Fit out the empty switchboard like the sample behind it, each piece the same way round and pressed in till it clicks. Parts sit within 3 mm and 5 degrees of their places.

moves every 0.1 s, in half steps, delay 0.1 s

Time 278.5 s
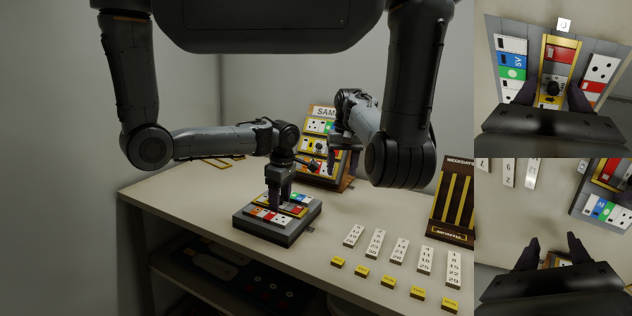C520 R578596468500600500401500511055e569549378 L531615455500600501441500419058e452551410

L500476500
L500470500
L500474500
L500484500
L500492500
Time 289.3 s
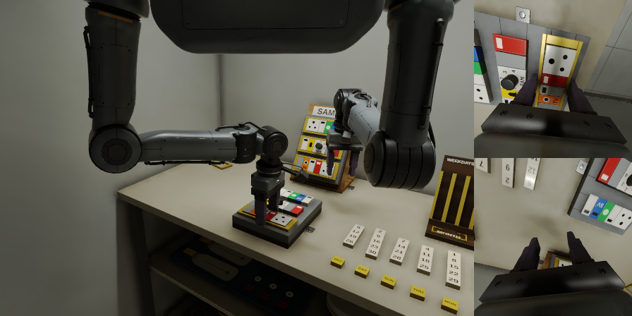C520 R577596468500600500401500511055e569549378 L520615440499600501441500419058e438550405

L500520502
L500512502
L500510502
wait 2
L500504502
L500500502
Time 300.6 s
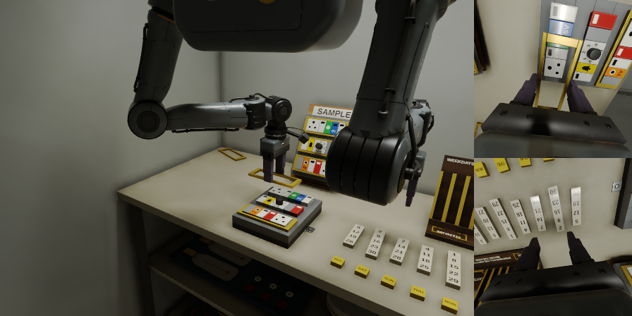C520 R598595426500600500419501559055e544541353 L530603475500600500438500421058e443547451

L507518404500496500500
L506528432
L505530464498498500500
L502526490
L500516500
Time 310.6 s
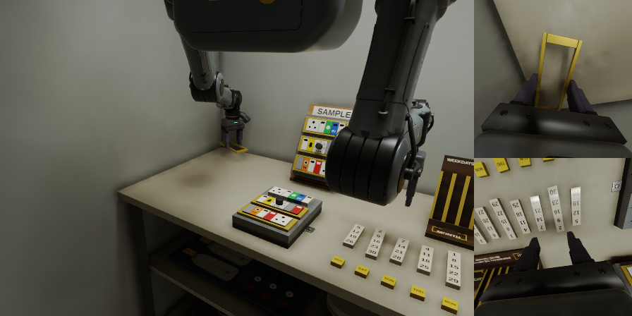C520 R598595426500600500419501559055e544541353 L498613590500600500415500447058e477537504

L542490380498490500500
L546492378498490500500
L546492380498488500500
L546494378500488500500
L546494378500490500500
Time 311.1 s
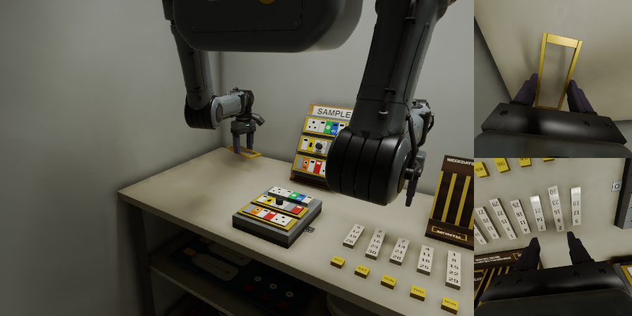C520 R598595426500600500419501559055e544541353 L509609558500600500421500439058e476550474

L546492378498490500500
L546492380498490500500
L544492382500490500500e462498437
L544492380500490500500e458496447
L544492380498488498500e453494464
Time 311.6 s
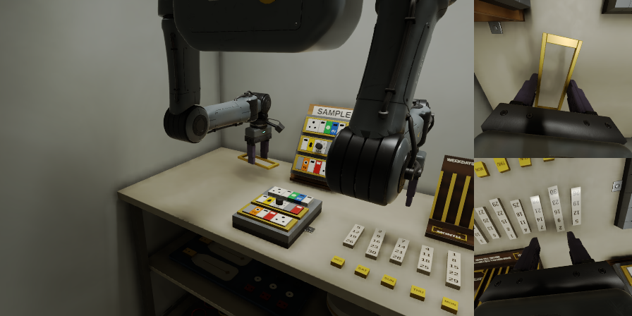C520 R598595426500600500419501559055e544541353 L521607525499600501428500431058e466551453

L544492380498488498500e451492482
L544492380498490500500e456492500
L544492382500490500500e462494513
L544494382500490500500e475496525
L542496388498490500500e489500530
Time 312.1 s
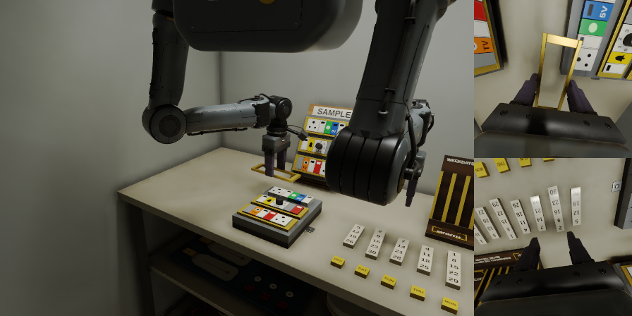C520 R598595426500600500419501559055e544541353 L534605491500600501435500424058e453549450

L533508411498492500500
L524522439500494500500
L515526467
L506524490
L502514500
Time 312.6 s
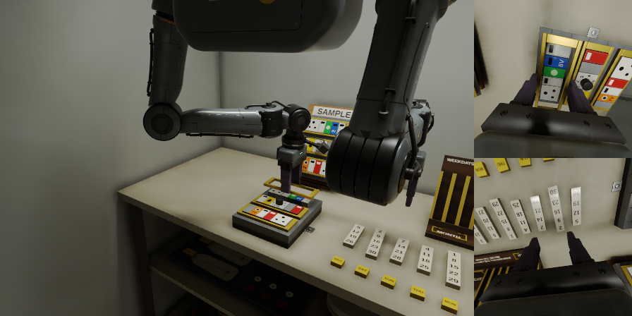C520 R598595426500600500419501559055e544541353 L541608469500600500441500419058e452549457

hold
hold
hold
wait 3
L500502504492500504500
L500506506484500511500
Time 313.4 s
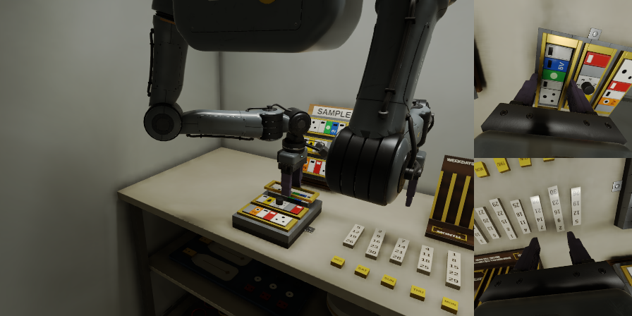C520 R598596426500600500419501559055e544541353 L542610469499600499441499420058e452549456

L502510500488500508500
L500510500
L494506498
L492506492502500498500
L496504492508500494500
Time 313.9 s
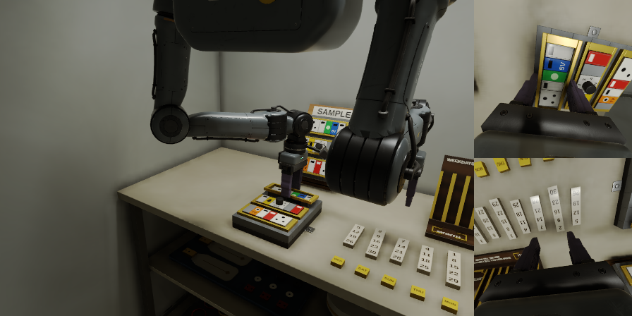C520 R598596426500600500419501559055e544541353 L541612469495600493441492420058e457550451

L496504494512500492500
L498506496508500494500
L498506498
hold
hold
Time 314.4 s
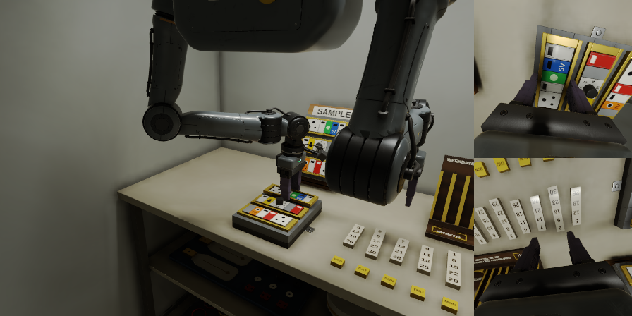C520 R598595426500600500419501559055e544541353 L541613469500600500441500419058e452549455

hold
L500510498
L502520500
L502526500
L500528500
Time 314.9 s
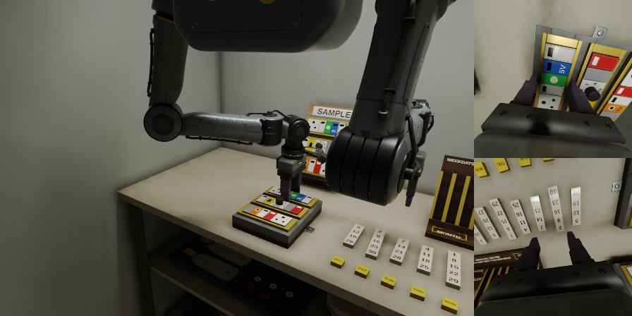C520 R597595426500600500419501559055e544541353 L541615469500600500441500419058e453549455

L500530500
hold
L500520500
L500510500
hold
L500508500
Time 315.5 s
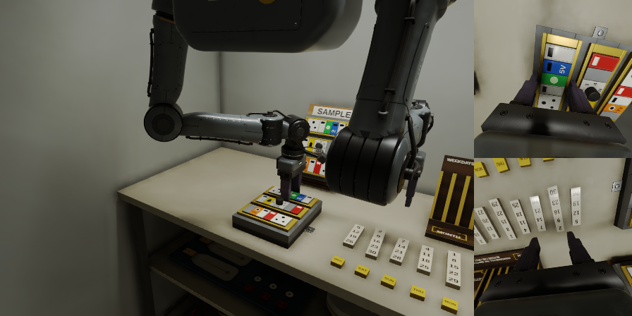C520 R598596426500600500419501559055e544541353 L541615469500600500441500419058e453550455

hold
hold
L500504500
L500498500
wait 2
L500498500500500500510
L500498500500500500504
hold
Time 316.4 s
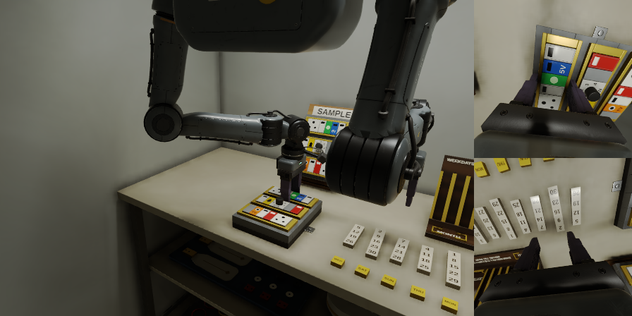C520 R598595426500600500419501559055e544541353 L541615469500600500441500419058e453550454

hold
hold
hold
R500498500500500500505 L500498502
R500482500 L500486502
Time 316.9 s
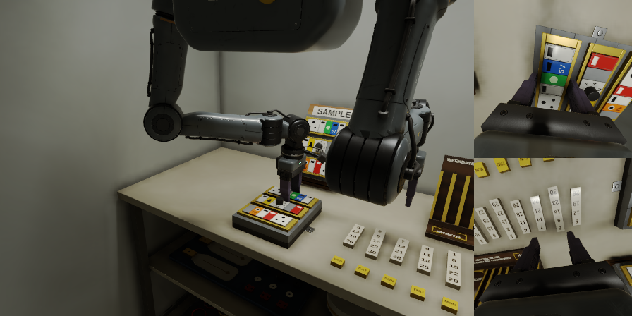C520 R598595426500600500419501559055e544541353 L541615469500600500441500419062e453549455

R500464500 L498472502
R500456500 L489458516
R500458500 L477448535
R500474500 L456454564
L439466590
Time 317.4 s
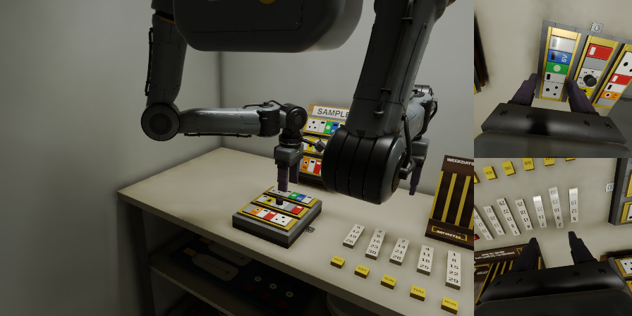C520 R598586426500600500419500559060e543541355 L539605473500600500441500419062e450549455

L428476605e494494446
L424480609
R500500500 L424480607
L431482600
L449488576
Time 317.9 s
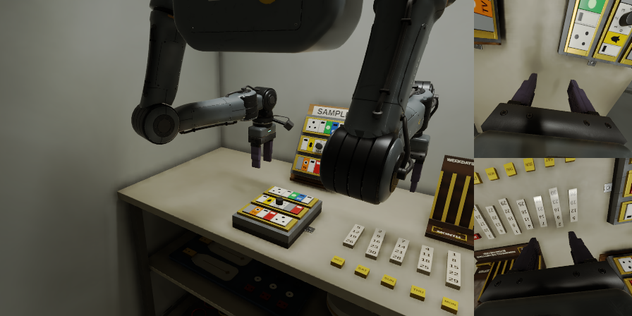C520 R598586426500600500419500559060e543541355 L519598501501600499441500419062e451548442

L468492549
L485496525
hold
hold
hold
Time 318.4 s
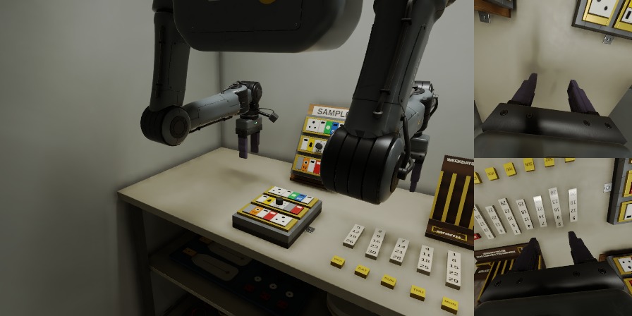C520 R598585426500600500419501559060e543541355 L511596513500600499441500419062e456549442

L500500500
hold
hold
hold
hold
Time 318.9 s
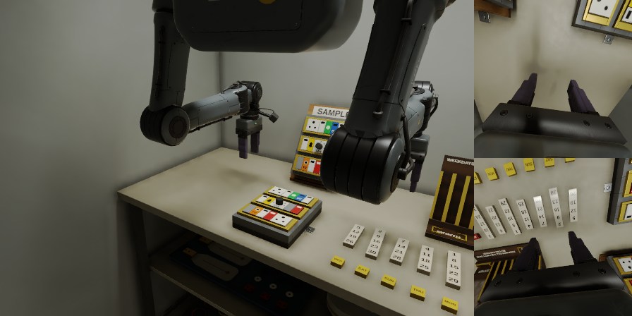C520 R598586426500600500419501559060e543541355 L511596513500600500441500419062e456549442

hold
hold
hold
hold
hold
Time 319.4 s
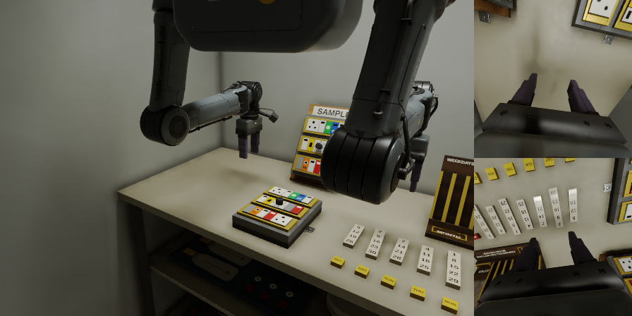C520 R598586426500600500419501559060e543541355 L511596513500600500441500419062e456549442

done
